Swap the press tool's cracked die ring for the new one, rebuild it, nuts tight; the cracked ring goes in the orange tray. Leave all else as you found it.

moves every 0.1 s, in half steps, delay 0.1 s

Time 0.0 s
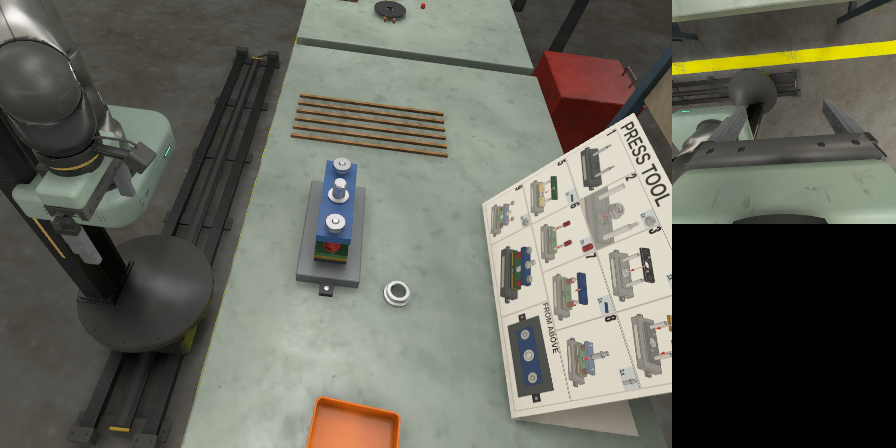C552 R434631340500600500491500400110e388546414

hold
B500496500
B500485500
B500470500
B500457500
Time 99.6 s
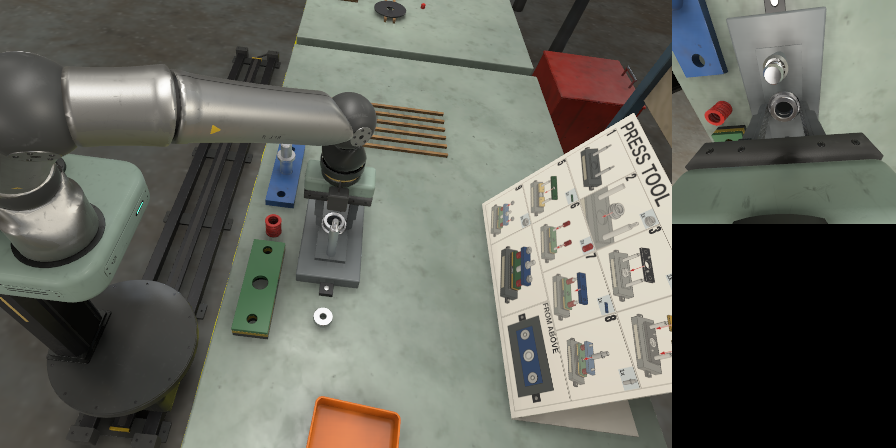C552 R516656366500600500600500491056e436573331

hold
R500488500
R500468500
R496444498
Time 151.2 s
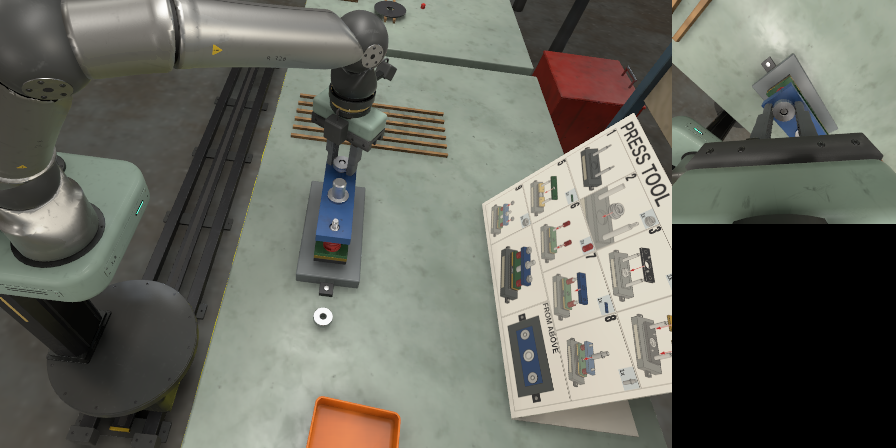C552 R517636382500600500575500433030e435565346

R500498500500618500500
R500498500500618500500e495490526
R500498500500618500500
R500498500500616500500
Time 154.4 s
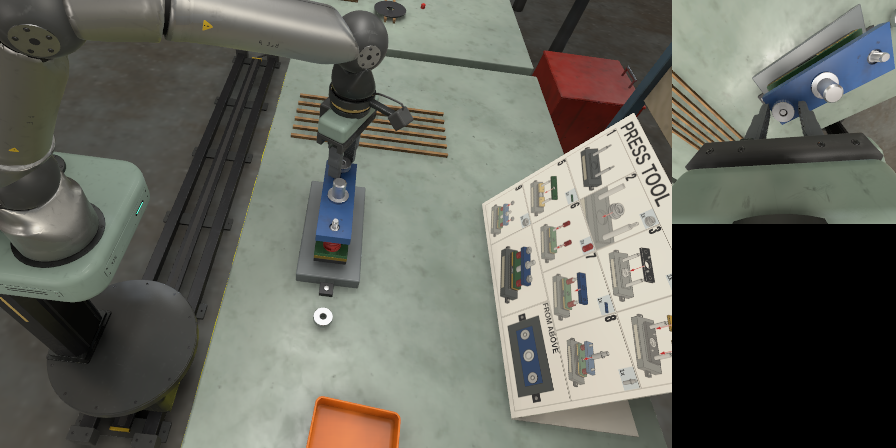C552 R517636382500600500458500409040e432561356

R500500500500384500500e510514469
R500500500500382500500
R500502500500382500500
R498500501500382500500e513518467
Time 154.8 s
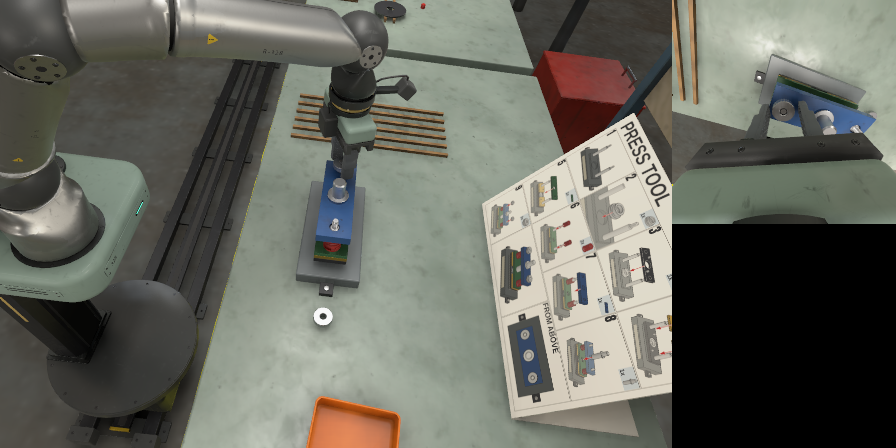C552 R517636382500600500554500416040e434565348

R500500500500382500500
R502500499500384500500
R500500500500384500500e515524466
R498500501500382500500
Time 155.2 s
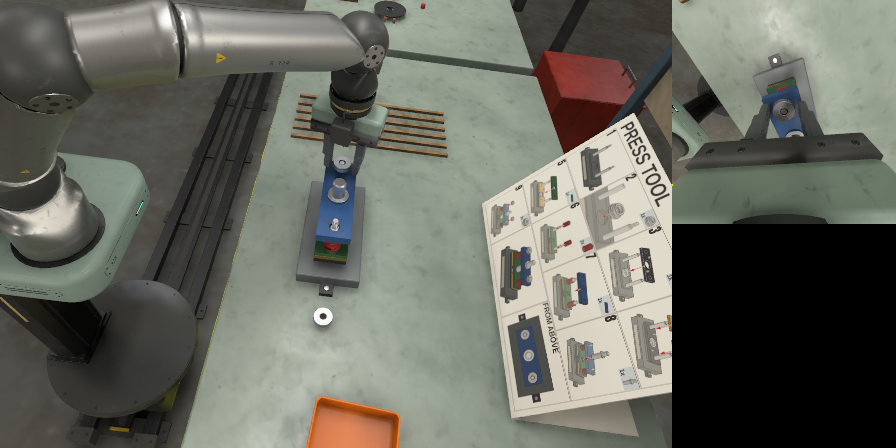C552 R517636382500600500598500479040e437568342

R500502500500382500500
R500500500500382500500e518532467
R500500500500382500500
R500502500500384500500
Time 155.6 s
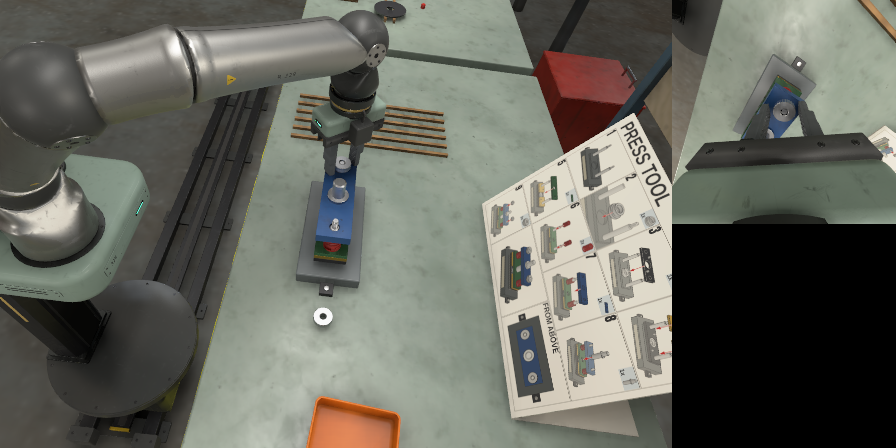C552 R517636382500600500577500564040e440574335

R500500500500400500460e517530474
R500500500500482500500
R499500498500570500500
R499500498500612500500e480468525
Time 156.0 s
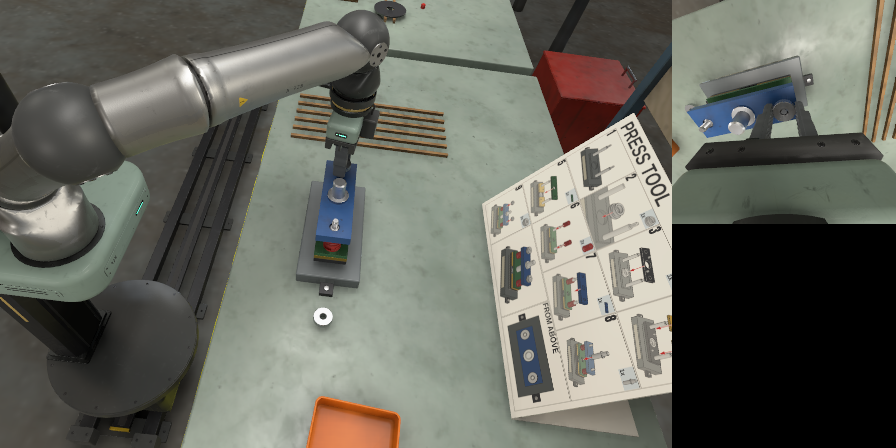C552 R517636383500600500530500595031e443579331

R499500498500620500500
R499500498500622500500
R499500498500622500500e482470533
R499500498498620501500
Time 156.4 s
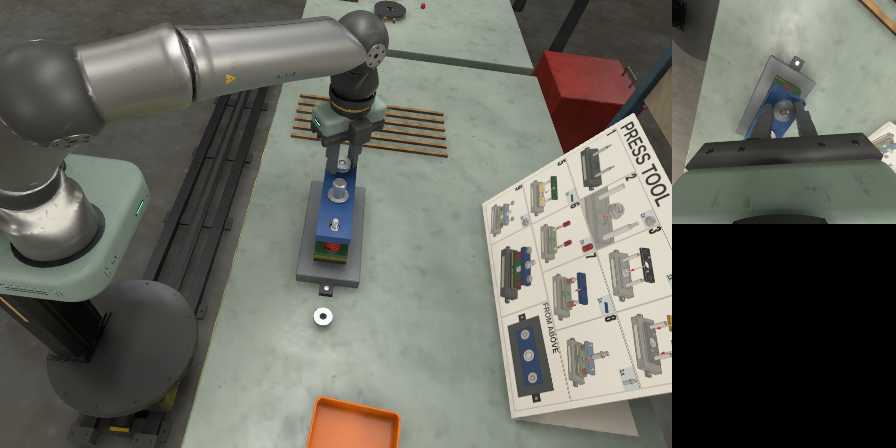C552 R517636383500600501592500539031e439572337

R499500498498620501500
R499500498500620500500
R499500498500620500500e489482532
R499500498499620503500
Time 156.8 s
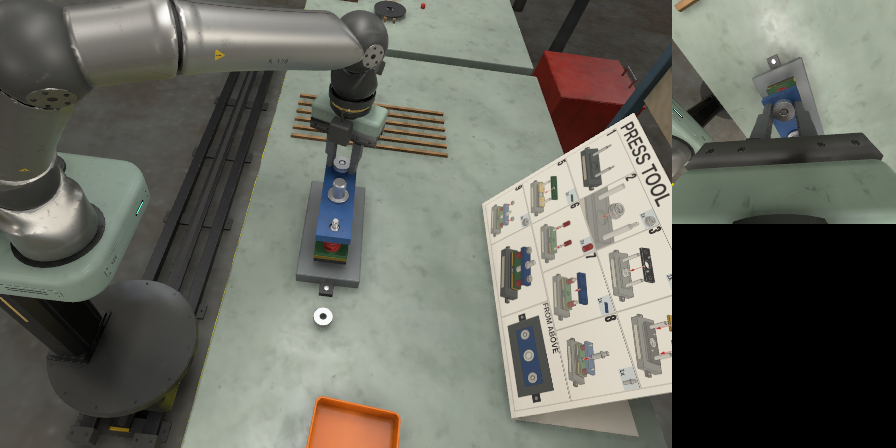C552 R517636383500600500588500453031e435566345

R499500498501620502500
R499500498500620500500
R499500498500620500500e493488527
R499500498500618500500
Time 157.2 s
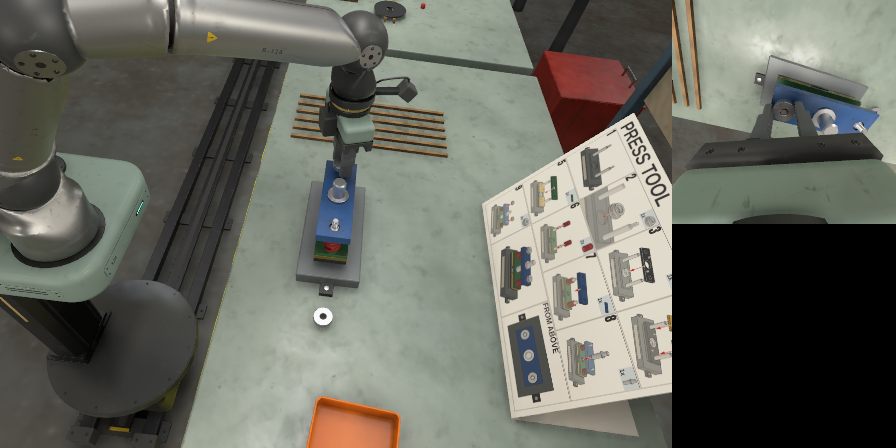C552 R517636383500600500517500401031e433563352

R499500498501618502500
R499500498501618502500
R499500498500618500500
R499500498500618500500e496492521
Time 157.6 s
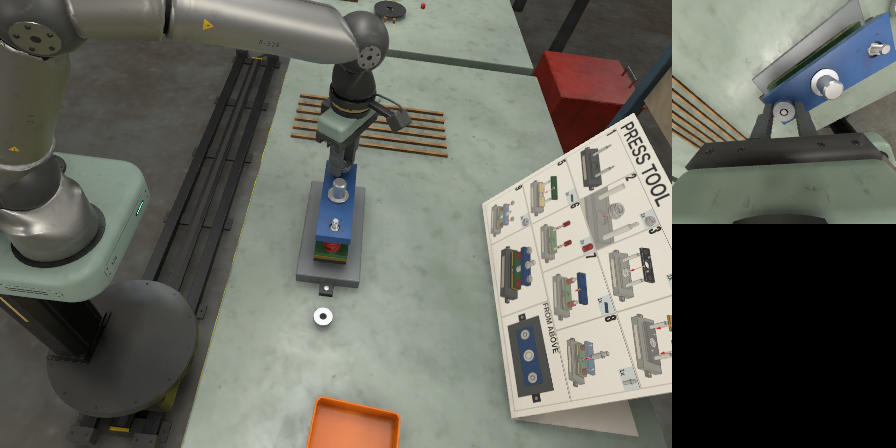C552 R517636383500600500433500425031e432561358

R499500498500618500500
R499498498498620501500
R499498498498618501500
R499498498500618500500
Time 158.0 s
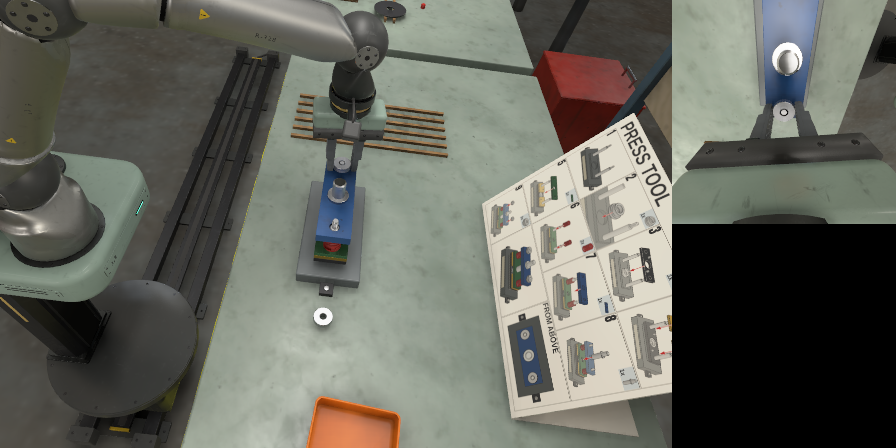C552 R517637383500600500400500506031e431559363

R499498498500618500500e497498515
R499498498500618500500
R499498498500610500500
R499498498500568500500
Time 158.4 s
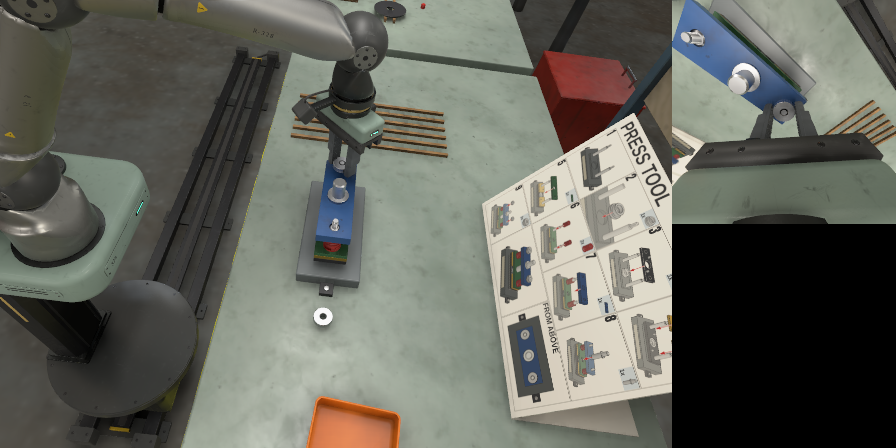C552 R517637383500600500443500582031e430559367

R499498498500524500500
hold
hold
R499498498500450500510
